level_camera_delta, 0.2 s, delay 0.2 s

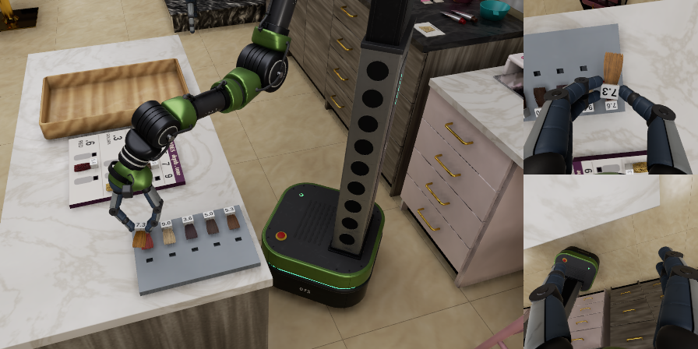R -277 747 1749, -2 100 0, -10 0 99, 126, tips 0 -75 146, 12 74 147, -12 74 147. L -272 751 679, 6 95 -31, -99 3 -10, 21, tips 0 18 145, 12 -19 147, -12 -20 146. Base. Camera 845, 0 67 75, 100 0 0

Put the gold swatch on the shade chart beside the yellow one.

R500500500 L477494558501539506485t500492498i500509497m500506498 B500500500
